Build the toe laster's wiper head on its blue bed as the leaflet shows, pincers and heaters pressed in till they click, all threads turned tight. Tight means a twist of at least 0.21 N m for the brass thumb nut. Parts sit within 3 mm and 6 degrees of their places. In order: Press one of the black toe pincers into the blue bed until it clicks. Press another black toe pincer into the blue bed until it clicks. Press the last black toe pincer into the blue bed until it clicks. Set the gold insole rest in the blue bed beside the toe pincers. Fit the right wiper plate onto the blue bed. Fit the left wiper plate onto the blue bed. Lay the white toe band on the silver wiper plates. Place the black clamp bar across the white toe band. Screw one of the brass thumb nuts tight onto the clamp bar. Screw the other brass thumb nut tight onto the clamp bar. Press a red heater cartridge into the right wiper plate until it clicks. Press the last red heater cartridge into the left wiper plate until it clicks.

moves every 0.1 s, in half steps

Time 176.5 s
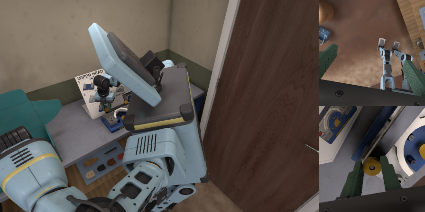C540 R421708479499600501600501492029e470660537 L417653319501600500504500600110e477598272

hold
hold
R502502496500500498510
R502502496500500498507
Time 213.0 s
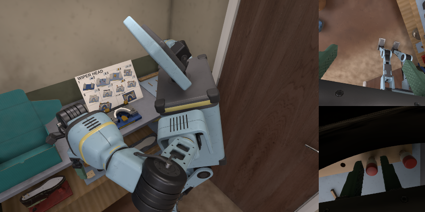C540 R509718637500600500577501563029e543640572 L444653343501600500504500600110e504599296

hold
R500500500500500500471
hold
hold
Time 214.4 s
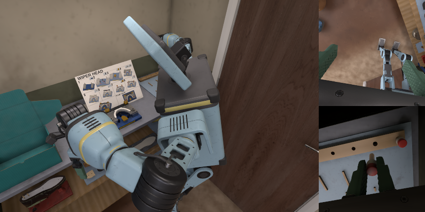C540 R508700634500600500577500563017e551634570 L444653343501600500504500600110e504598296

R474452413e558474484
R470476401
R466490396
R466498394
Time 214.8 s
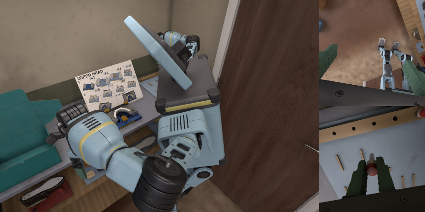C540 R501691613500600501577500563017e562628566 L444653343501600500504500600110e504598296

R466498392
R466498392
R466498394e508500497
R466498394e502504500
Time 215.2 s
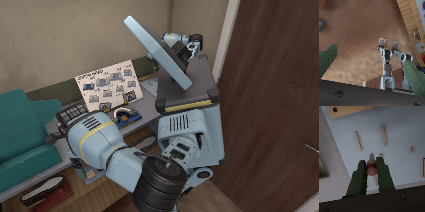C540 R494690590500600501577499563017e566626565 L444653343501600500504500600110e504598296

R464498392e494504503
R464498392
R464498394
R466498394
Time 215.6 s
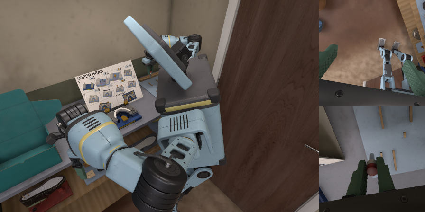C540 R487689567500600501577500563017e563627566 L444653343501600500504500600110e504598296

R466498394
R466498394
R466496394e436532520
R466496394e426540521
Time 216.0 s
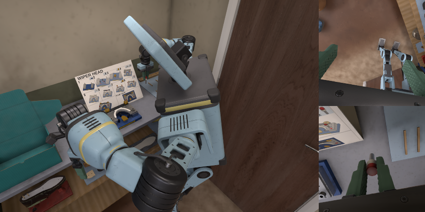C540 R479689544500600501577500563017e552631570 L444653343501600500504500600110e504598296

R466496394e412544517
R466496394
R468498394
R466494396
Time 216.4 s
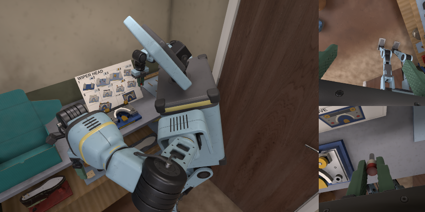C540 R472688521500600500577500563017e529641572 L444653343501600500504500600110e504598296

R466496396
R468498394e367546461
R468502396
R471516409
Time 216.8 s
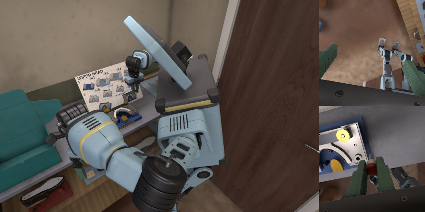C540 R465687499500600500577500563017e500652564 L444653343501600500504500600110e504598296

R479538426
R488556457
R497562486
R502542500
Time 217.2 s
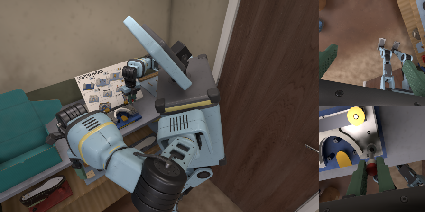C540 R461698488500600500577500563017e491660557 L443653343501600500504500600110e504598296

R502516502
hold
hold
R498506502502498500500
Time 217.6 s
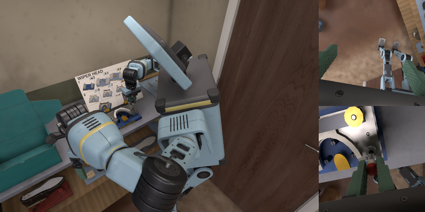C540 R462700488500600500577500563017e492660558 L444653343501600500504500600110e504598296

R496512502
R496512500
R498510500
R500510500
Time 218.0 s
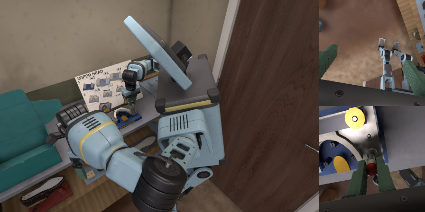C540 R461702489500600501577500564017e492662557 L444653343501600500504500600110e504598296

R500510500
R500508500
hold
hold
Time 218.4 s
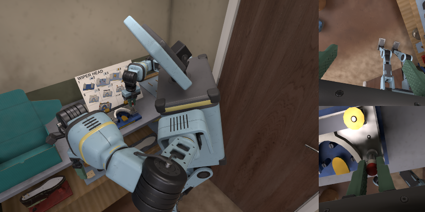C540 R461704489500600501577500564017e492662557 L444653343501600500504500600110e504598296

hold
R500510500
R500522500
R502528500
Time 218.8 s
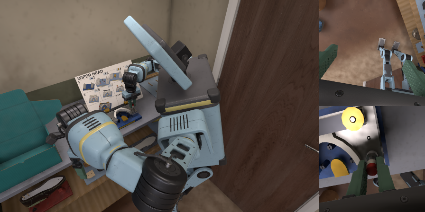C540 R461707489499600501577500564017e493663557 L444653343501600500504500600110e504598296

R502528500
R500526500
R500528500
R500528500
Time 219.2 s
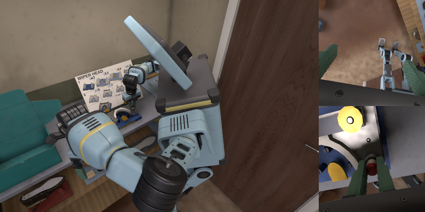C540 R461711489499600501577500564017e494665557 L444653343501600500504500600110e504598296

R502522500
R502522500
R502522500
R502524500
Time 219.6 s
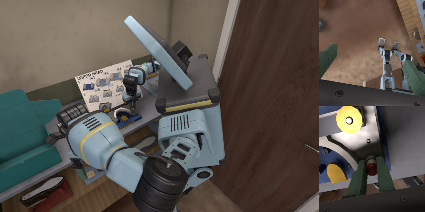C540 R461711489499600501577501564017e494665557 L444653343501600500504500600110e504598296

hold
hold
R502516500
R502510500
R502502500
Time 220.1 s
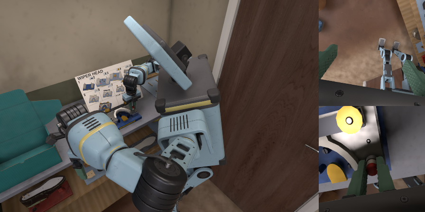C540 R461711489499600501577500564017e494665557 L444653343501600500504500600110e504598296

R502496500
hold
hold
hold
hold
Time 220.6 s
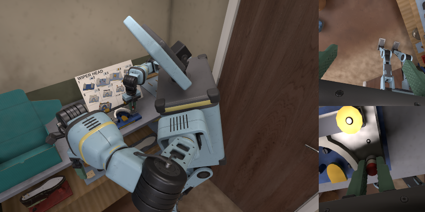C540 R461711489499600501577500564017e494665557 L443653343501600500504500600110e504598296

hold
R502498500500500498510
hold
R498500498
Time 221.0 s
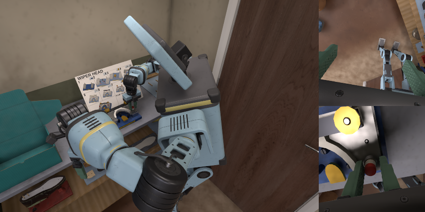C540 R461711489500600501577499564026e494665557 L444653344501600500504500600110e504598296

hold
hold
hold
R498470500e494480503
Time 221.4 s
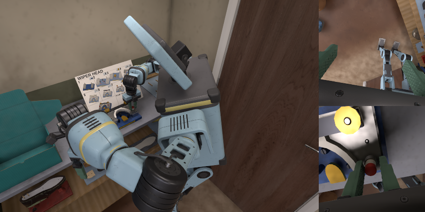C540 R461711489501600501577499564026e494665557 L444653343501600500504500600110e504598296

R499444508500500502503
R510444543
R522462581
R528476603502500502500
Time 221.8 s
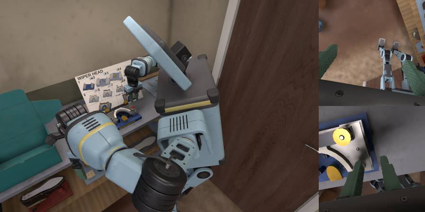C540 R463701498499600501577500564029e501657564 L443653343501600500504500600110e504598296

R528484607
R526488605502500502500
R526488603504500502500
R528488603
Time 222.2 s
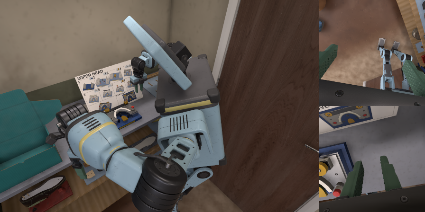C540 R470697524497600503577500564029e527644572 L444653343501600500504500600110e504598296

R528486605502502500500
R528488607502502502500
R528490603504500502500e584454486
R528490603504500502500e576468483
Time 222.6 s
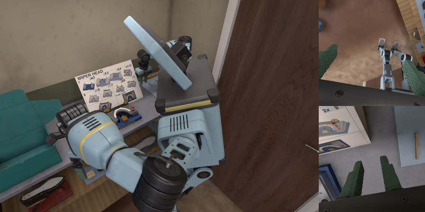C540 R477695546496600505577500564029e548631570 L444653343501600500504500600110e504598296

R530492603
R534494604504500502500
R536496604
R538500602504500502500e544484482
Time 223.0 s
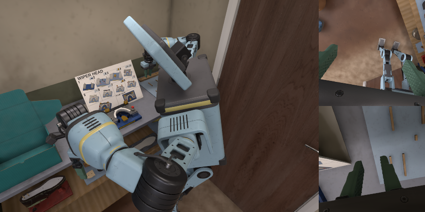C540 R484694569494600507577500564029e561625566 L444653343501600500504500600110e504598296

R538502602e536492485
R540504600504500502500e529494487
R543506599e523496488
R545506597504500502500e519500492
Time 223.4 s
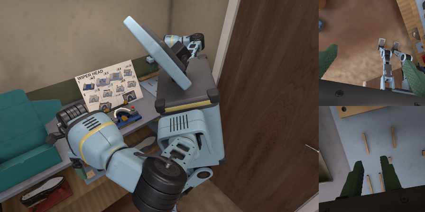C540 R493695591493599508577500564029e568624563 L444653343501600500504500600110e504598296

R547510597e513504495
R549512597504500502500e506506499
R549514597e502510502
R549512597504502500500e495514506
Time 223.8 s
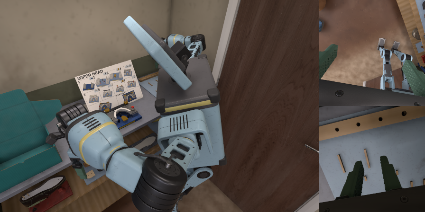C540 R504697612491599510577501564029e570625563 L444653343501600500504500600110e504598296

R547512597504502502500
R547514597504500502500
R547512595504500502500
R545520593504500500500
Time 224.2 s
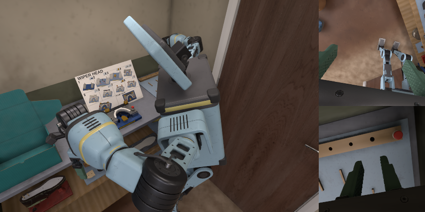C540 R515700633489599512577501563029e566630565 L444653343501600500504500600110e504598296

R543530589504500500500
R532544565
R518550538504500500500
R506534517
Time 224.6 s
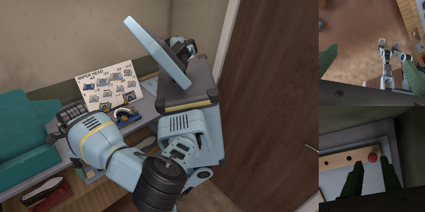C540 R521709645489598513577500563029e557636569 L444653343501600500504500600110e504598296

hold
hold
hold
R496516502498500500500
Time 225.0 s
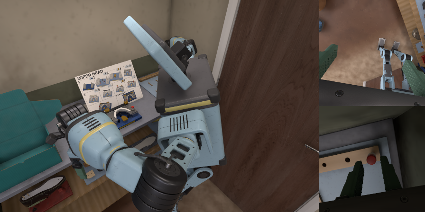C540 R521710645489598514577500563029e557637569 L444653343501600500504500600110e504598296

R493532505
R493540505
R495536506
R498520502
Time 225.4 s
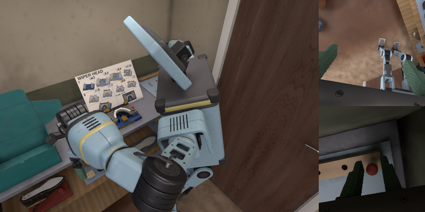C540 R519718646489599513577501563029e552640570 L444653343501600500504500600110e504598296

hold
hold
R500500500500500500471
hold
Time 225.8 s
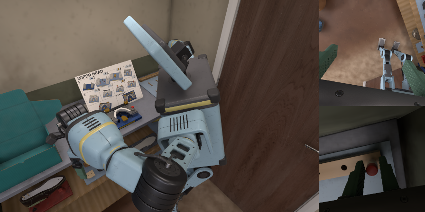C540 R520718646489599513577501563018e552640570 L444653343501600500504500600110e504598296

hold
hold
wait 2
R500486500
R500468500
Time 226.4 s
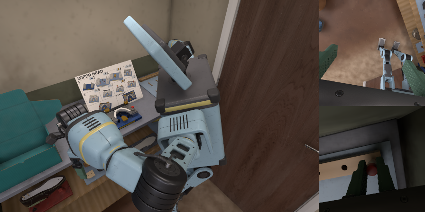C540 R519717646489599513577501563017e552640570 L444653343501600500504500600110e504598296

R500450500
R498436496
R492420483
R483410466
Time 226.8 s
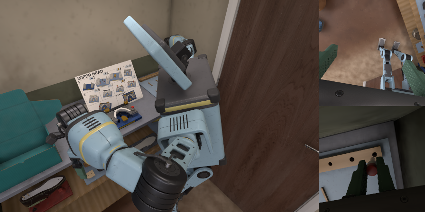C540 R519703644489599513577500563017e557635569 L444653343501600500504500600110e504598296

R471426443
R462452420e550472479
R455476407
R452490401
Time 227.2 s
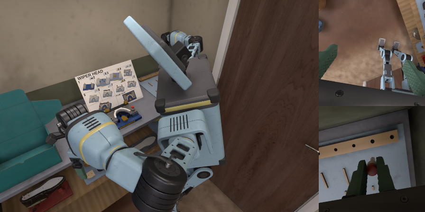C540 R511691629489598514577500563017e567628564 L444653343501600500504500600110e504598296

R452500399
R452500399
R450500399
R452500401e504494496
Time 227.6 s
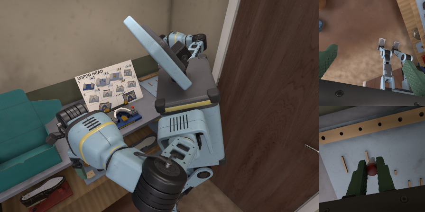C540 R501690607489598514577499563017e572624561 L444653343501600500504500600110e504598296

R452500399e498498500
R452498401498500502500e492498503
R452500401e483500508
R452500401e475504514
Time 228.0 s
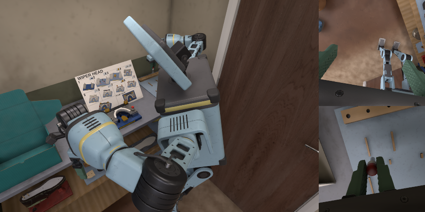C540 R490690586489598514578500563017e570623562 L444653343501600500504500600110e504598296

R452500401e466508517
R452498401e458514520
R452498401
R452498401
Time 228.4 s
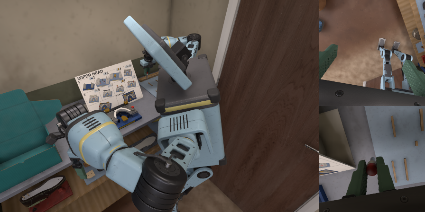C540 R479690564489598514577500563017e561626566 L444653343501600500504500600110e504598296

R452498401
R452498401
R452498401
R452498401500500500500
